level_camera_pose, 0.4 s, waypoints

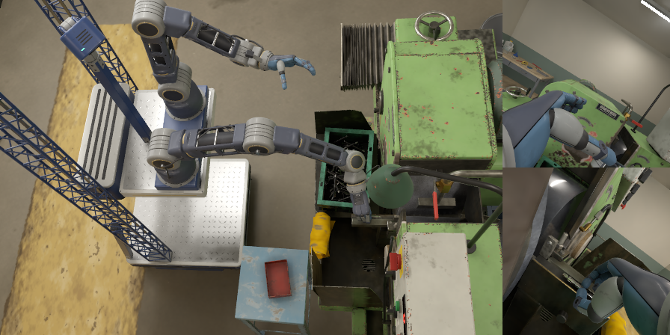R 143 1787 577, 27 93 -27, -7 -26 -96, 0, tips 15 29 90, 16 44 91, 6 37 57, -8 35 51. L -63 1438 932, 46 8 -88, -89 11 -45, 81, tips 13 10 103, 18 -89 104, 3 -89 105, -11 -90 102. Camera 2822, -13 91 40, 99 15 0
R536947394527593473493474404000t500500500i500500500m500500500r500500500 L484859483546508412411511455081t500500500i500500500m500500500r500500500

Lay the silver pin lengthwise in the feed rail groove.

R536948394525593473493474404004t500496500i499504500
